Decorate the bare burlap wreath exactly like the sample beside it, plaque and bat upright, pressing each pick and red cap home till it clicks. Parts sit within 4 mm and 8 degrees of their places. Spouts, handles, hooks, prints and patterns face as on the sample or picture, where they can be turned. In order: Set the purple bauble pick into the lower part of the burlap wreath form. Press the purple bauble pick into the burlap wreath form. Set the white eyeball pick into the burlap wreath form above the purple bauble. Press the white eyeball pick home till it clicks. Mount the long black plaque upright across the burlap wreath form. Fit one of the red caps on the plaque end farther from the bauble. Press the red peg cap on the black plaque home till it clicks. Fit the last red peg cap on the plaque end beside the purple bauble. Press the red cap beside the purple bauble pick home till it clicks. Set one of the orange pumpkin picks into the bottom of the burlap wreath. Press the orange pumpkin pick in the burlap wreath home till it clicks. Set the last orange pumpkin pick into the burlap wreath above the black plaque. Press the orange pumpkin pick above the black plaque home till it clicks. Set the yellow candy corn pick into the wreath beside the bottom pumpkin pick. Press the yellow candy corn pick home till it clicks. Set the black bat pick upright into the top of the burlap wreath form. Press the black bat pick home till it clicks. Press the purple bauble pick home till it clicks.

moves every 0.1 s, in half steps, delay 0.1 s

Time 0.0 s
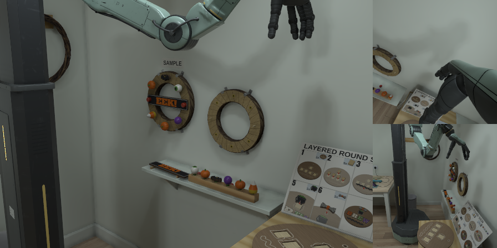C514 R574496519500600500574500567115t519487648i527625649m505626650r484626645e496497518

hold
B500500498
B500500492
B500500483
B500500474
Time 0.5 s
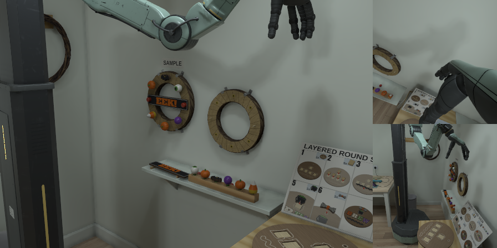C514 R573496515500600500576500565115t519487648i527625649m505626650r484626645e495497516

R500500496 B500500467
B500500460
B500500454
B500500448
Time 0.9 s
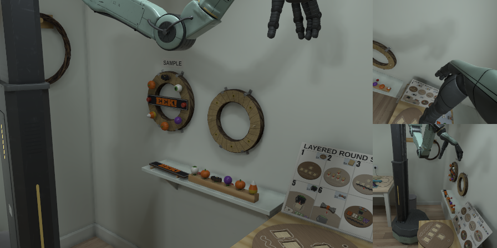C514 R570496497500600500582500557115t519487648i527625649m505626650r484626645e493497508

R498500498 B500500443
B500500439
B500500437
B500500435
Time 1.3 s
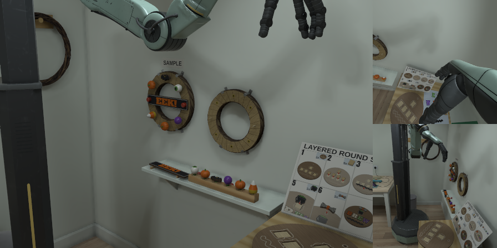C514 R560497467500600500591500542115t519487648i527625649m505626650r484626645e486497492

B500500434
B500500434
B500500435
B500500438
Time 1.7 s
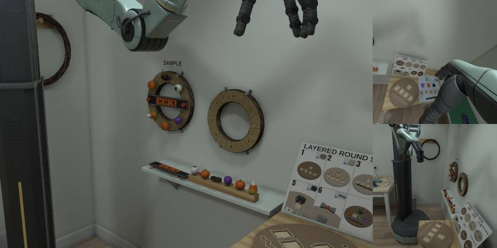C514 R539497432500600500598500520115t519487648i527625649m505626650r484626645e472497471

B500500441
B500500445
R500498502 B500500450
B500500457
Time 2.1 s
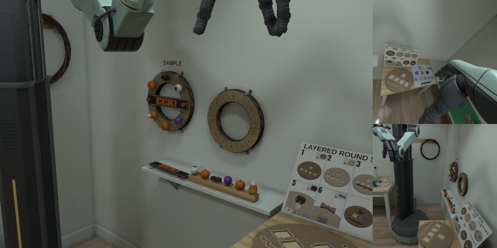C514 R521497411500600500600500505115t519487648i527625649m505626650r484626645e462497461

B500500464
R502500502 B500500471
B500500478
B500500487
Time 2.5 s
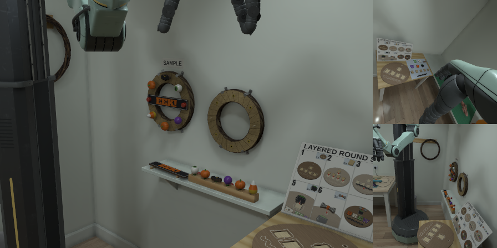C514 R508496399500600500600500495115t519487648i527625649m505626650r484626645e453497454

R502500504 B500500495
hold
hold
hold
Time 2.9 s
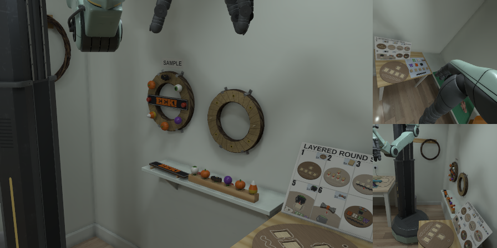C514 R506496398500600500600500493115t519487648i527625649m505626650r484626645e451497453

hold
hold
R500502500
R500510502e500510500
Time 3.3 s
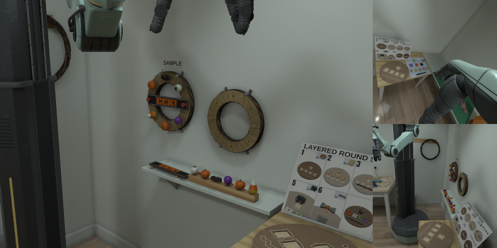C514 R506496398500600500600500493115t519487648i527625649m505626650r484626645e451497453

R500522502e500522500
R500532500e500532500
R500540498e500538500
R500548500e498546502
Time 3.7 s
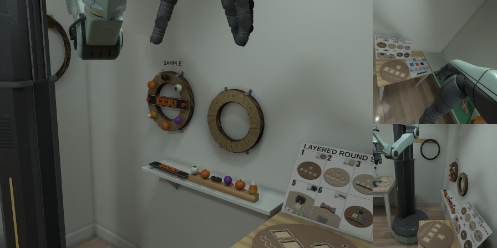C514 R506502398500600500600500493115t519487648i527625649m505626650r484626645e451501454

R500546502e500546502
R500544502e500544500
R500540500e500542500
R500540500e500540500
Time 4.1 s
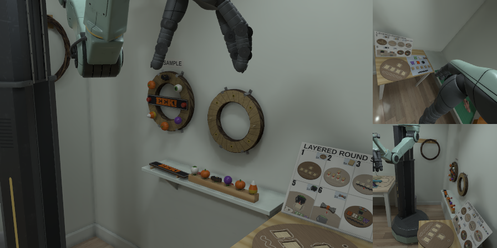C514 R506514398500600500600500493115t519487648i527625649m505626650r484626645e451513454

R500540500e500540500
R500542500e500542500
R500542500e500542500
R500538500e500540500
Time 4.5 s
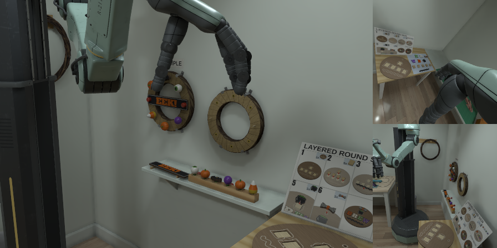C514 R506522398500600500600500493115t519487648i527625649m505626650r484626645e451520454

R500538502e500540500
R500540502e500542500
R500542500e500542500
R500542500e500540500
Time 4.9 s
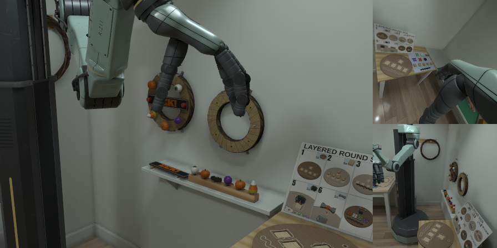C514 R506532398500600500600500493115t519487648i527625649m505626650r484626645e451532454

R500538500e500538500
R500536500e500538500
R500536500e500538500
R500538502e500540500
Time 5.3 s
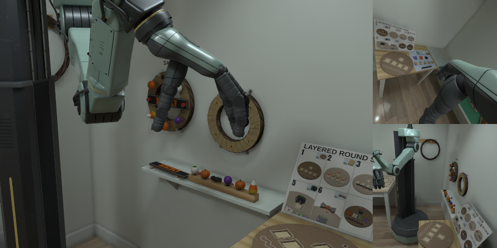C514 R506539398500600500600500493115t519487648i527625649m505626650r484626645e451538454

R500536502e500538498
R500526500e502532496
R500514500
hold
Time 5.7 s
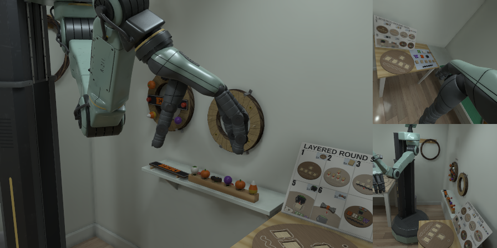C514 R506546398500600500600500493115t519487648i527625649m505626650r484626645e451547453

hold
hold
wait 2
Ri499500500m500496500
Ri497500500m500472496r500482501
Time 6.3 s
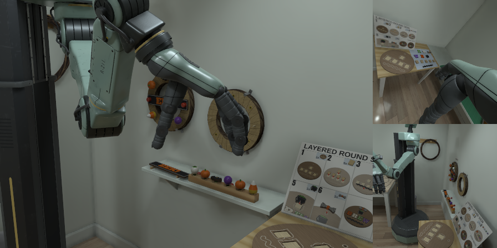C514 R506546398500600500600500493115t519487648i527625649m505626650r484626645e451547453

Ri494500500m501440475r500449490
Ri494500499m502441453r502428457
Rm502465451r503448439
Rm502487472r502480450
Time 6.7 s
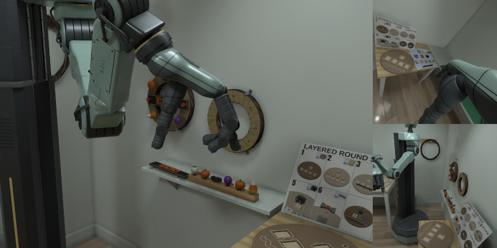C514 R506546398500600500600500493088t519487647i521623649m506565622r484569630e451547453

Rm501496490
Rm500498494
Rt500501500i499500500
R504508516498500498500t500504501i499497500
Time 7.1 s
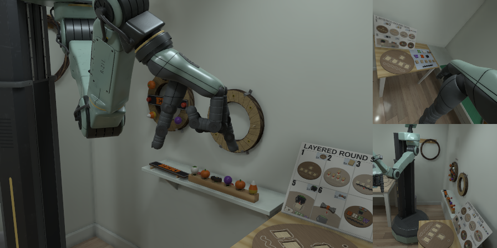C514 R506546398500600500600500493080t519487648i520620650m508553591r486549580e451547453

R508518537495500495500t500507501i500494500
R515528559495498493500t500509501i500492500
R517532575495496493500t500510500i500491499
R518536586493496493500t500510500i500490500
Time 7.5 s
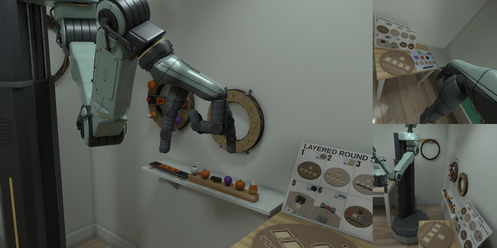C514 R508550405503600497600496494069t520495649i520613650m507552590r486549580e451555458

R519538594493494493500t500510500i500490500
R518540599491492495500t500511500i500490500
R518540601492492497500t500511500i500496500
R520540600492492497500t500510500i500496500
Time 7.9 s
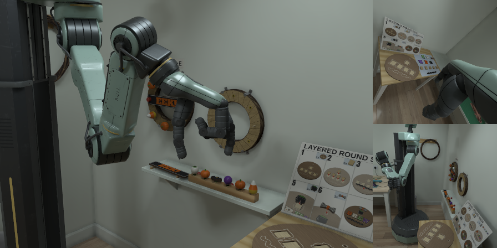C514 R512558425509599491600491498049t520508649i520599650m507552590r486549580e451571472

R520540600489490495500t500501500i500496500m500500499
R518540601489490495500t500509499i501485498m500500497r500500497
R518540599490490497500t500501500i500499500m501500500r501500500
R518540601490488497500t500501500m500500501r500500501
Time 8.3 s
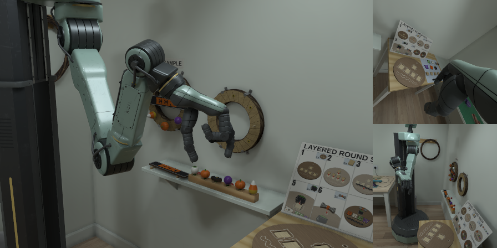C514 R516567446513598483599488505036t520517649i520591650m507552589r486549579e450584490

R520538600488488497500
R518538601488488497500i500501500
R518538599488488497500
R518540599486486498500
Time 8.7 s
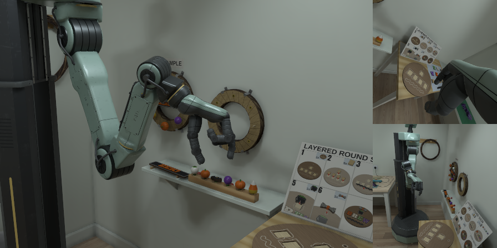C514 R521576471517595473598487516036t520518649i520594650m508552589r486549580e444595512

R518540601486486498500
R518540601488486497500
R518540599488488497500
R518540599488488497500
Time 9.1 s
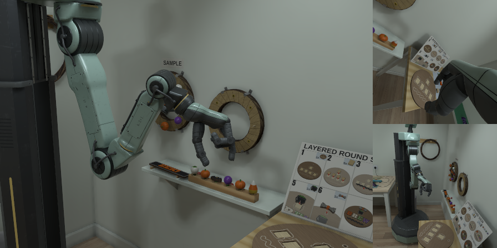C514 R525584490521592466596488526036t520518649i520594650m508552589r486549580e437599525

R518540599488486497500
R518540599488486499500
R518540599488488499500
R520540600488488497500
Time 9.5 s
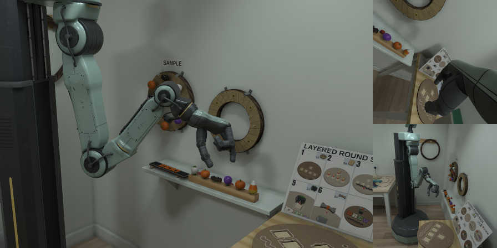C514 R529592511525587459593491536036t520518649i520594650m508552589r486549580e427602535

R518542601488488497500
R518542599490488499500
R520540596490488499500
R520540596492490499500
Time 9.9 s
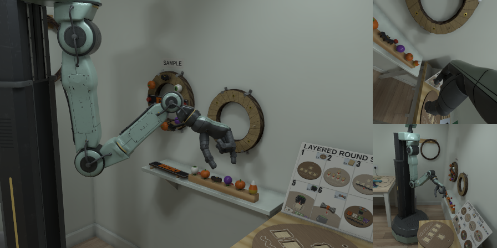C514 R533601533529583452589494544036t520518649i520594650m508552589r486549580e420602538

R520542598492490499500
R520544596492490499500
R520544596494492501500
R519542590496494500500
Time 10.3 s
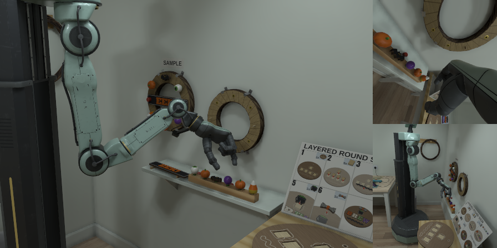C514 R537610554533578448586498551036t520518649i520594650m508552589r486549580e422602540

R518540582496494500500
R514536567498494500500
R512532553498496498500
R510526529
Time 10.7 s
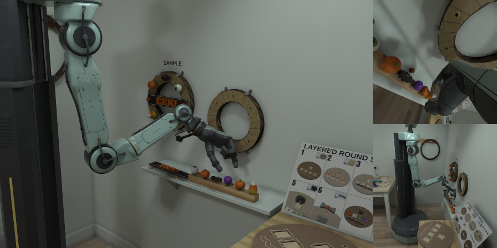C514 R541620573535576446584500555036t520518649i520594650m508552589r486549580e428601545

R505518507
R502510498
hold
hold
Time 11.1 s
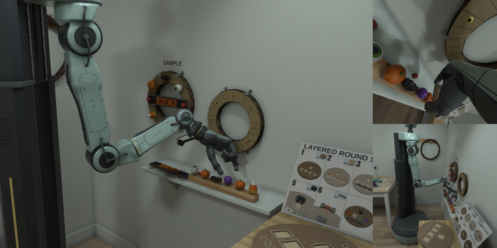C514 R542623576536576446584500555036t520518649i520594650m508552589r486549580e428601545

R500512496t500501500i500499500
R497524494t500505500i500496500
R495528493500498502500i500495500
R495524493t500505500i500495500
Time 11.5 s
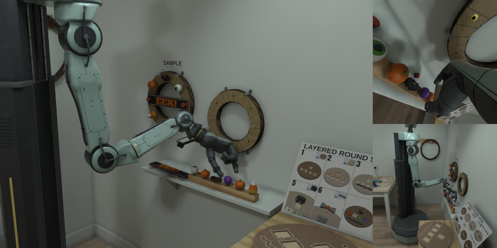C514 R542626575536576446583500555034t520519649i520593650m508552589r486549580e427601544

R499522494t500504500i500495500
R502518496t500504500i500495500
R502512498t500504500i500495500
R502506498t500504500i500495500
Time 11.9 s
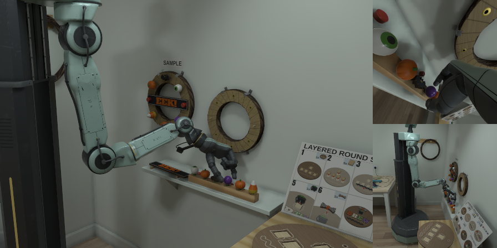C514 R542631574536576446583501556026t520525649i520587650m508552589r486549580e425602543

R500504500t500504500i500495500
Rt499504500i500495500
R500500500t499504500i500495500
Rt500505500i501495500
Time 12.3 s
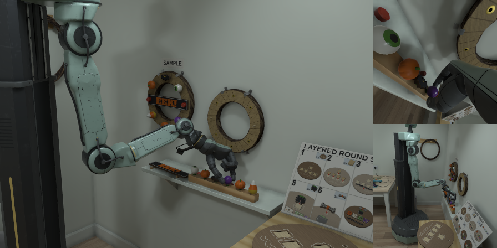C514 R542632574536576446583500556018t520530649i520581650m508552589r486549580e425602543

Rt500502499i500497499
R500498500t501505498i501494498m500500498r500500498
R500490500t501507498i501492498m500500496r500500496
R500480500
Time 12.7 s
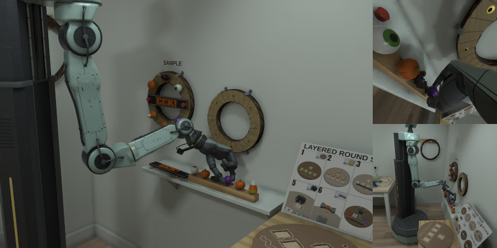C514 R542632574536576446583500556016t519531648i521579650m508552589r486549580e425602543

R500468500t500508499m500500496r500500496
R500460500502502500500m500500496r500500497
R502462500510506497500m500500496r500500497
R504468498520510496500t501508498m500500496r500501497
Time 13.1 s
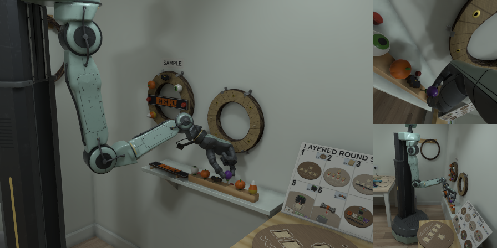C514 R542624574536577447584499555015t519531649i521578650m508553583r486549574e426602543

R505472495528512495500i501492498m500500496r500501497
R508476497531514492500m500500496r500501497
R508478497533516490500r500501497
R506478497533516490500t501509498m500501498r500501497
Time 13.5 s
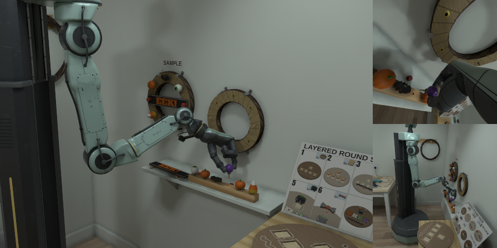C514 R543620574535584459587486547015t520532648i521578650m508553578r486550571e426602543

R506478497531516492500m500501498r500501498
R505478495531516492500r500501499
R505480495533516492500i501491498
R506480497533516492500
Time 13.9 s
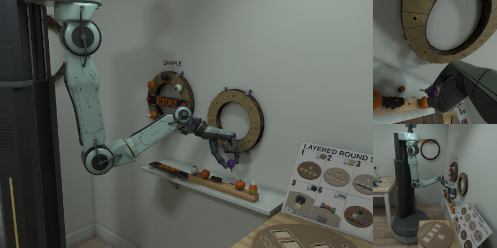C514 R545615574537590476591471530015t520532648i521578650m508554576r486551568e424602541

R506480497533516492500
R506482497531516490500
R505482495531516490500
R505482495533516492500
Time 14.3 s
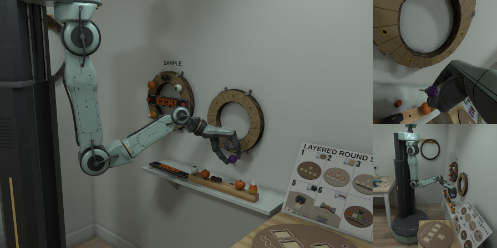C514 R546610574541591497591459507015t520532648i521578650m508554575r486551567e421602539

R506482497533516492500
R506484497531514492500
R506484497531514492500
R506486497533516492500
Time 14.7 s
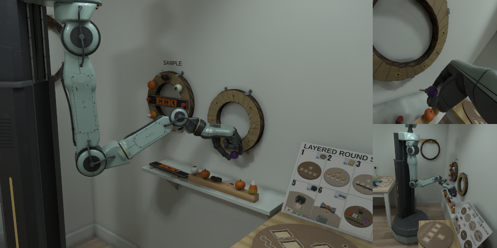C514 R548607574546588512588455488015t520532648i521578650m508554575r486551567e419602538

R506486499533516490500
R506486499533516490500
R504486500533516492500
R504486500531516492500
